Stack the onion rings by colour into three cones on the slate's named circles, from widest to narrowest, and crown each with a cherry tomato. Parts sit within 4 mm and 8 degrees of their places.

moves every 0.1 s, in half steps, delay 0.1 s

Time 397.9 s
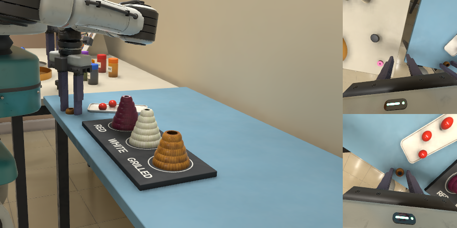C517 R431589539500600500583500444047e482518485 L404569598500600500575500434045e329504590

hold
hold
R500494500 L502502499
R500480500 L507502496500502500500
R503468495 L517502490500506500500
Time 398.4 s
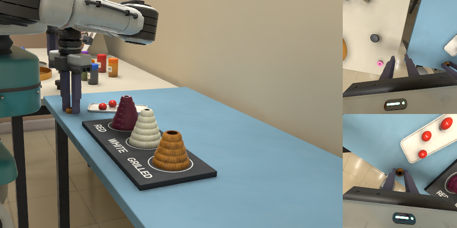C517 R430588539500600500583500444030e483518485 L404569598500600500575500433035e329504590

R509460488500502500500e516472494 L529502483500508500500
R521454476500504500500e527472484 L539502477500508500500
R533452459500506500500e542478468 L546502473500510500500
R546452444499508502500e554476452 L551502470500510500500
R557450432498508501500e559476441 L552504468500510500500e553502518
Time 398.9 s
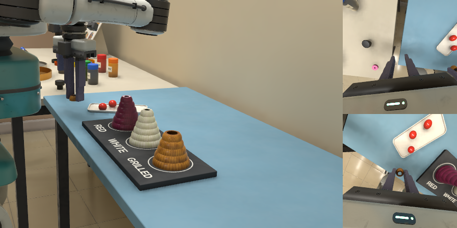C517 R436576532500600501581500441030e489512481 L414570592500600500569500428035e338507594

R561450427498508499500 L551504470500510500500e554500516
R561452425498508499500 L553502471501510498500e557510513
R561456425498506499500 L552504468501510498500e555516510
R561460425498508499500 L552506468500510500500e558512509
R561464425498508499500 L551506470500508500500e563506506
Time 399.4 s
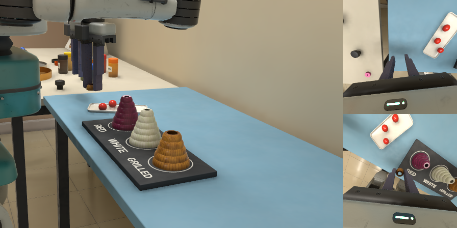C517 R453563512500600501576501435030e505505461 L428571583500600500562500421035e353510598

R561470425498508501500 L551506470500508500500
R561476425498508501500 L551506470500510500500
R563484426498508499500 L552506468501510498500
R561490425498508499500 L552506468501510498500
R561494425498508499500 L551508470500510500500
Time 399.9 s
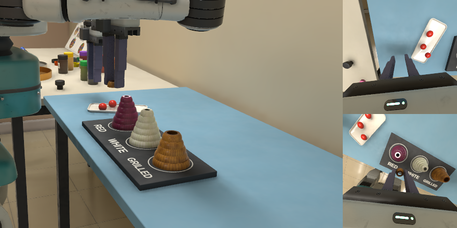C517 R470556492500600501571501429030e513503435 L443572575500600500554500416035e370512599

R561498425498506499500 L551508470500510500500
R561504425498506499500 L551508470500510500500
R561510427498508499500 L551510470501510498500
R561514427498508499500 L553512471501510498500
R561516427498508499500 L551512470500510500500
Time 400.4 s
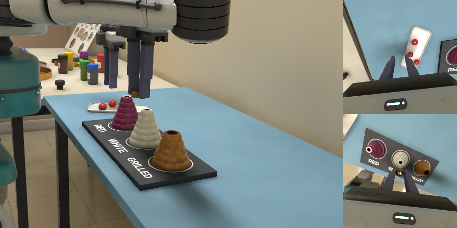C517 R485557473499600500566501425030e512505404 L455575567500600500547500412035e387514596

R561522425500508500500 L552514468500510500500
R558526428500508500500 L549516470501510498500e547504479
R552528437499508498500 L544516474501510498500e540498482
R542526451499508498500 L536514481499508498500e531504483
R527522468 L522512487498506499500e520506489
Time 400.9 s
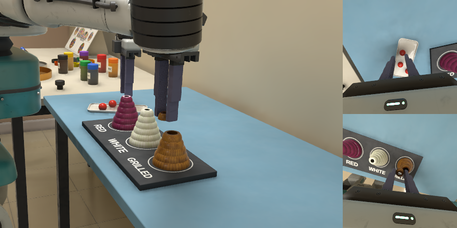C517 R501563453499600500560501420030e500506379 L469579559500600500538500408035e401516590

R515516481 L512510493
R506508493500502500500
hold
hold
R500500500 L500500500
R500502500 L500504500
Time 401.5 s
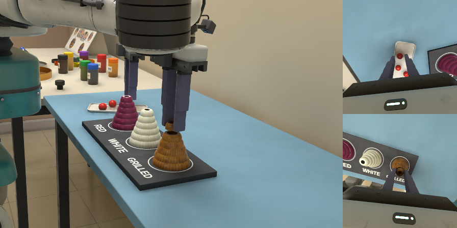C517 R505567449500600500558501419030e496506374 L472581557500600500536500407035e404517588

R500504500 L500508500
R499504502498500499500 L500510500
R499504502 L500510500502502499500
R500504500 L500512500
R500504500 L500512500500500500500
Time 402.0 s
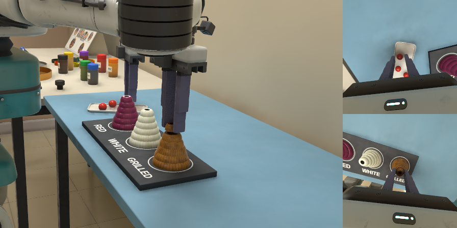C517 R505568449500600500558500419030e497507375 L473583557500600500535500406035e404518588

R500504500 L500512500
L500510500
R500504500 L500510500
R500504500 L500510500
R500504500 L500510500
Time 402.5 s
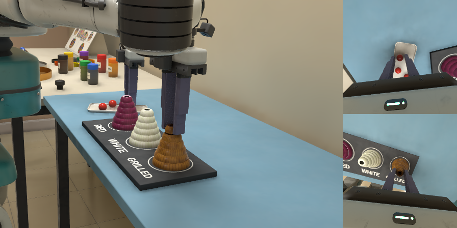C517 R505569449500600500558500419030e497507375 L473586557500600500535500406035e404519588

L500508500
hold
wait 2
R500500500500500500515 L500500500500500500497
hold
hold
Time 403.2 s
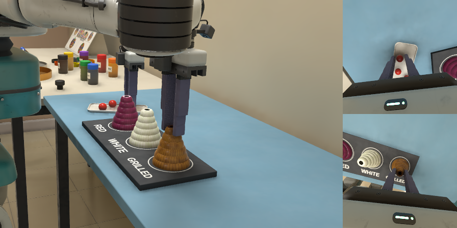C517 R505569449500600500558500419030e496507375 L473587557500600500535500406035e404520588

hold
L500500500500500500497
hold
L500500500500500500497
hold
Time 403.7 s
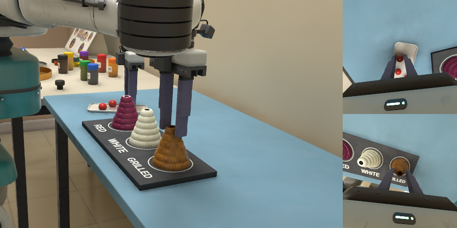C517 R505569449500600500558500419045e496507375 L473587557500600500535500406029e404520588

L500500500500500500497
hold
hold
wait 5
R500490500 L498490499
R500480500 L498478499
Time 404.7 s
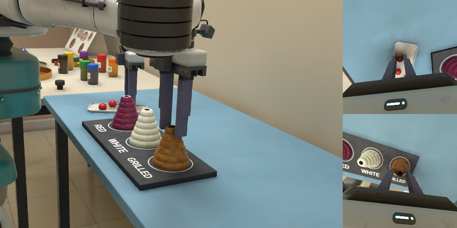C517 R505569449500600500558500419045e496507375 L473587557500600500535500406024e404520588

R504476501501502498500 L500468500
R509476504500504500500 L502464501
R521480508500506500500 L500460492
R530486512500510500500 L502456478
R532502513500512500500 L503452457
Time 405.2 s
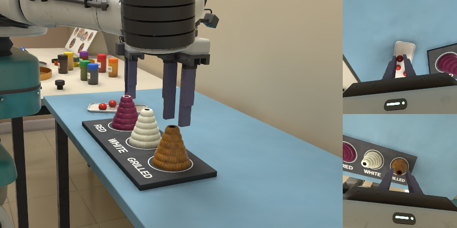C517 R507563450500600500556500417045e498506376 L472579556501600500535500406024e404516588

R530516512500512500500 L502452436
R523526508500508500500e506502508 L504452422
R513528505501504498500e503498505 L504456412499500502500
R508518502501502498500 L505458408
L504462408e550462459
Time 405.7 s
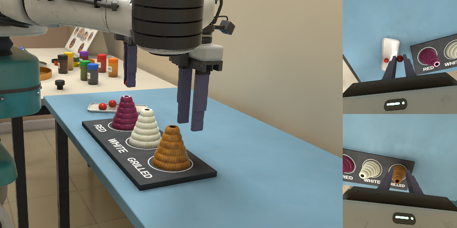C517 R514567453500600500549500413045e500507379 L473566539500600500535500406024e414511583

L504470408e546450460
L503478410
L505486419
L504492431
L503498451
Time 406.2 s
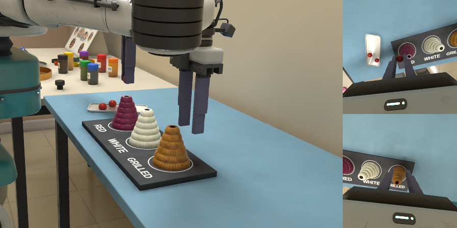C517 R514568453500600500548500412045e500507379 L474558516500600501535501406024e427503570

L501502471
L501502488
hold
hold
hold
L501504498
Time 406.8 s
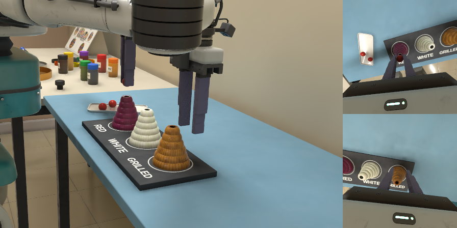C517 R514568453500600500548500412045e500507379 L475558507500600500535500406024e430503566

L501510498
L500512500
L500512500
L500512500
L501512498
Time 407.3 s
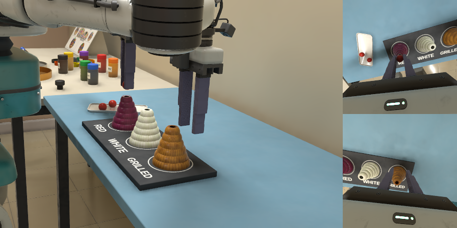C517 R514568453500600500548500412045e500507379 L475560506500600500535500406024e430504566

L500510500
L500510500
L500512500
L500512500
L500510500
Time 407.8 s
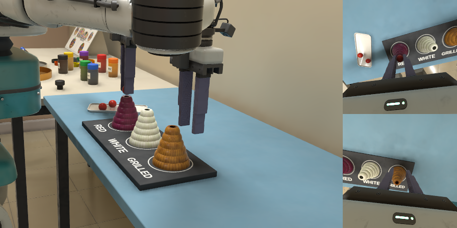C517 R514568453500600500548500412045e500507379 L475564506500600500535500406024e430506566

L500506500
hold
L500502500
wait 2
R500500500500500500497 L500500500498500499513
hold
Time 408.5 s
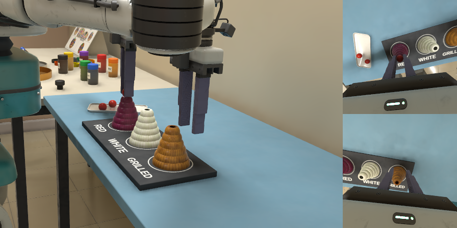C517 R514568453500600500548500412045e500507379 L475565506500600500535500406024e430507566

hold
hold
hold
R500500500500500500497
hold
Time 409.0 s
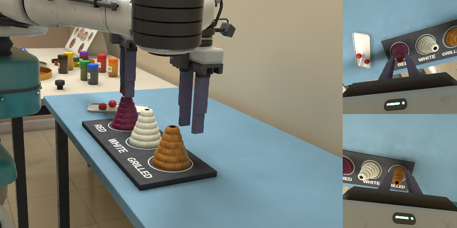C517 R514568453500600500548500412042e500507379 L475565506500600499535499406037e430507566

R500500500500500500497
R499498502 L500498500
R494486507 L500486500
R489472518500498500500 L499472502
R479464534500494500500 L494464509500498500500
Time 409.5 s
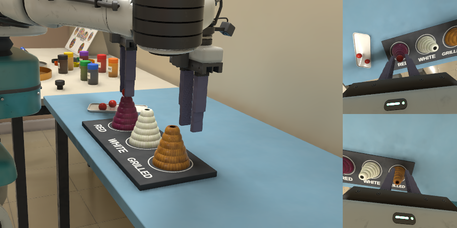C517 R514568453500600500548500412036e500507380 L475565506500600499535499406037e430506566

R469462548500494500500 L484462521500496500500
R459464560500494500500 L469468539500492500500e472478536
R456468567500492500500 L456472557502490501500e455464552
R453472570500492500500 L444482572500488500500e438464564
R455474571501492502500 L438490579500488500500
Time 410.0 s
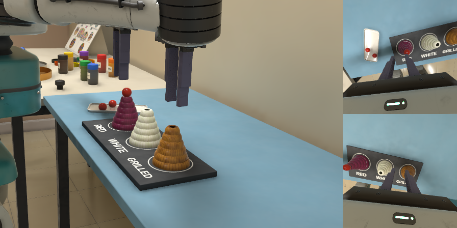C517 R505557467501600500553499415036e508505393 L469555514500600500540500408037e424500574

R454476573501492502500 L435496582499488502500
R455480571500494500500e519486586 L435504582499488502500
R455484571500494500500e512466582 L437508583499488502500
R453488570500492500500e507464576 L437512583501488502500
R453490568502492501500 L434514584501490502500
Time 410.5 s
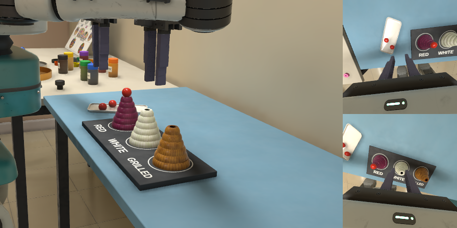C517 R494551484500600500558500419036e514500417 L453554534501600499550499413037e400499592

R455492569502492501500 L435516582500490500500
R455496571502494501500 L435520582500488500500
R455502571500494500500 L437520583501488502500
R455508571500492500500 L437520583501488502500
R455514571502492501500 L437522583500488500500
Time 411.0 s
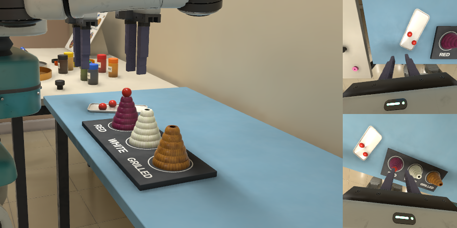C517 R479550506500600499564499424036e512497440 L433559560501600499560499420037e370504600

R453522570502492501500 L435522582500488500500
R453530568502492501500 L435522582501488502500
R455538569502494501500 L437522583501488502500
R455544569502494501500e463516569 L437520581502488501500
R455550571502492501500e460518566 L443518574502488501500
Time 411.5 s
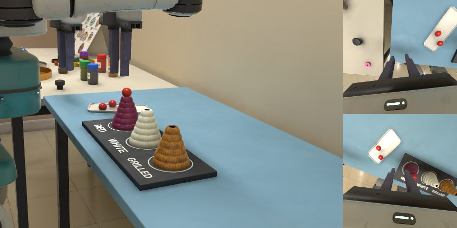C517 R468555523500600500569500428036e505500461 L417564580500600499568499426037e342505596

R455554569502492501500e457520563 L450516563500490500500
R460554564502492501500 L465514545500492500500
R465552555502492499500 L478510527502494501500
R476550537502494501500 L493504513
R486546521502494501500 L499500504
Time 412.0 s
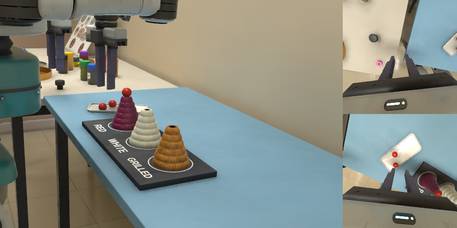C517 R456570541500600499574500433036e492505478 L404569597501600499574499433037e329504590

R496540509502494501500
R499530504e498526499
R500516500
hold
hold
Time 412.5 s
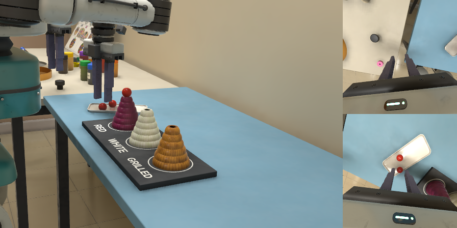C517 R453580546500600500577500436036e490512480 L403569598500600500575500433037e328504590

hold
R502502501
R502506501
R502510501
R500512500
R499512502
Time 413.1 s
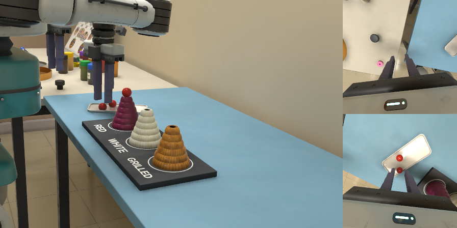C517 R453581546500600500577500436036e490512480 L403569598500600500575500433037e329504590

R499512502
R500512500
R500510500
R500510500
R500510500
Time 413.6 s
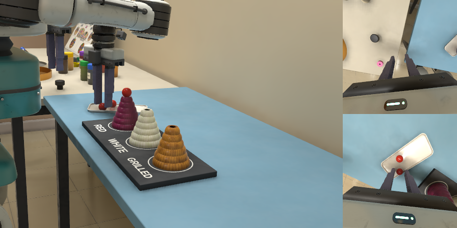C517 R453585546500600500577501436036e490514480 L403569598500600500575500433037e329504590

R500510500
R500508500
R500506500
hold
hold
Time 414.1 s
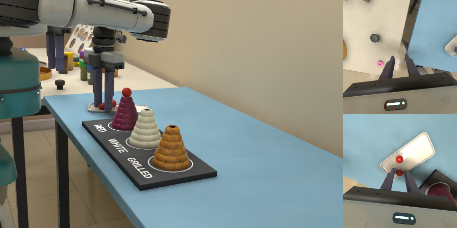C517 R453587546500600500577501436036e489515480 L403569598500600500575500433037e329504590

hold
R498500499498498499497
hold
R500500500501500498500
hold
R502500501500500500497
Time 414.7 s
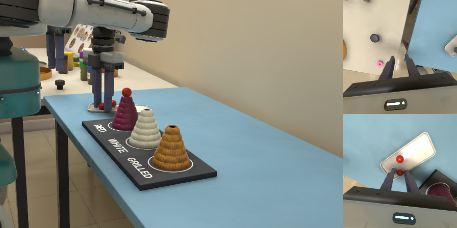C517 R453587546500600500578500437033e489515480 L403569598500600500575500433037e329504590

hold
R500500500500500500497
hold
R500500500500500500497
hold
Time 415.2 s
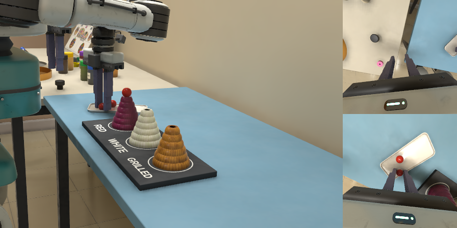C517 R453587546500600500578500437027e489515480 L403569598500600500575500433037e329504590

R500500500500500500497
hold
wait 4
R500486500 L505500497
R500472500499502502500 L510500492
R500462500 L518502486502500499500
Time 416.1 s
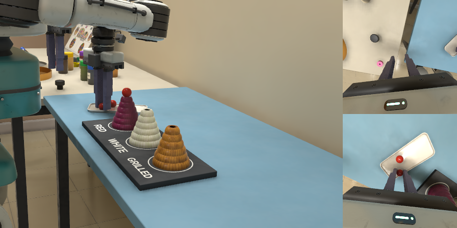C517 R453586546500600500578500437024e489515480 L404569598500600500575500433037e329504590

R501454498500502500500 L526502480503498497500
R504448491500504500500 L533502476503498495500
R509442482500504500500 L538502473505500497500
R520440462500504500500 L539502471505500497500
R531440446500506500500e543464455 L539502471503500497500
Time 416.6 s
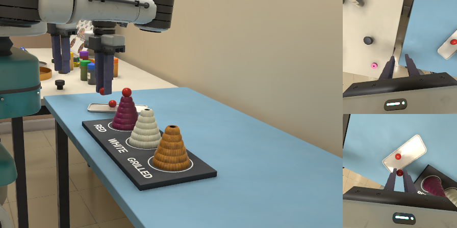C517 R454573544500600500576500435024e492509479 L412570592503600503575500434037e335506593

R536440433500506500500 L539502471503498497500e538504514
R541442424498506499500 L539502471503498497500e536500514
R542446420498506501500 L539502471503500495500
R542452418498504501500 L539504471503500497500
R542462420498504499500 L539504471503500497500
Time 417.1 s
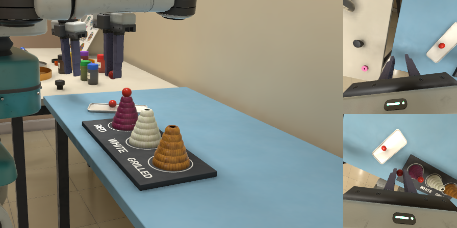C517 R464557525500600501572501431024e504500462 L422570584506600507576500435037e345507597

R544470420498506499500e530468417 L540504473505500497500
R544480419498506501500e525468412 L539504471503498497500
R542488418498506501500 L539504471503498497500
R542496420 L539506471503500497500
R541500422498504499500 L538506473505500495500
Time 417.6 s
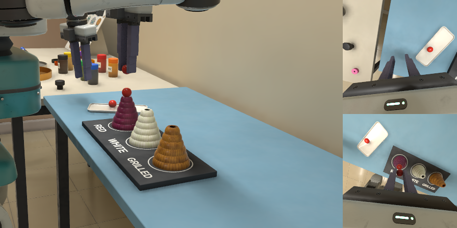C517 R476549503500600501568501427024e512495438 L433572576509599510576500436037e358509599

R542506420498506499500 L539506471
R544508420498506499500 L539506471503500497500
R544512420498506499500 L539508471503500497500
R542514420498506499500 L538510473505498497500
R542516420 L538512473505498497500e553502493
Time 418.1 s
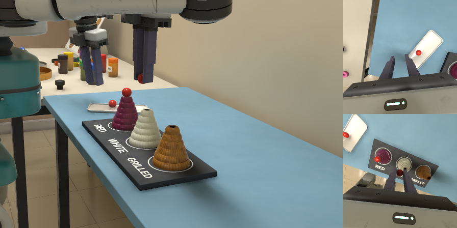C517 R488551481500600500565500424024e513499412 L444573568512598514577500436037e372512599

R544516420500504500500e468506403 L539514471503500495500
R544516420500506500500 L541514471503500495500
R541514422498506499500 L539514471503500497500
R537516429498506499500 L534516474503500497500
R532514440498506499500 L528516479503500497500
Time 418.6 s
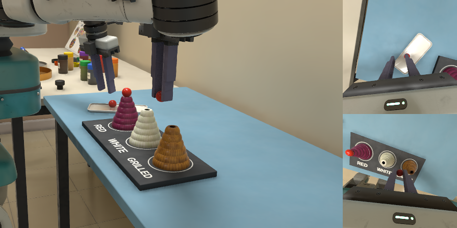C517 R500555459500600500561500421024e504502385 L455577560515597517577500436037e387514596

R521510458 L520512487503500497500
R513508474 L512510493
R507506487 L505506495
R503502497500502500500
hold
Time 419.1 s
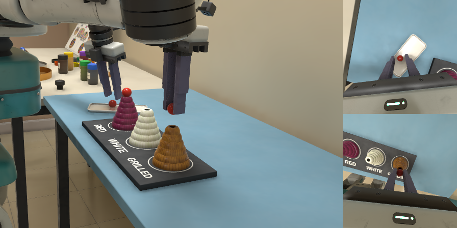C517 R505558449500600500559500419024e497503375 L460580557516597519577500437037e393516594

hold
R499502502 L500502500
R499506502 L500508500
R500510500 L500510500
R500512500 L500510500
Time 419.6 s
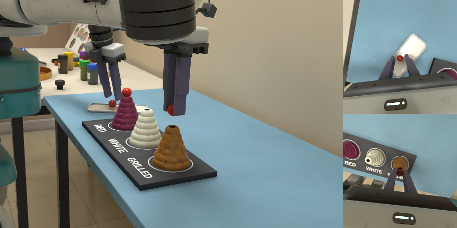C517 R505559449500600500558500419024e497503375 L460581557516597519577500437037e393516594

R500512500 L500510500502498501500
R500512500 L500512500
R500512500 L500512500500500500500
R498510501 L500512500
R500510500 L500510500
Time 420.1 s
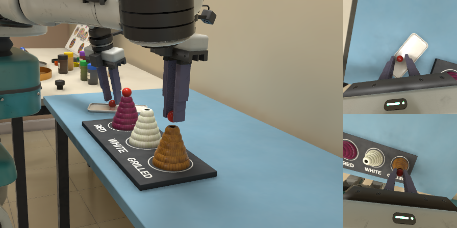C517 R505562449500600500558500419024e497504375 L460584557516597520578500437037e393518593

R500512500 L500510500
R500512500 L500510500
R500508500 L500508500
R500504500 L500506500
R500502500
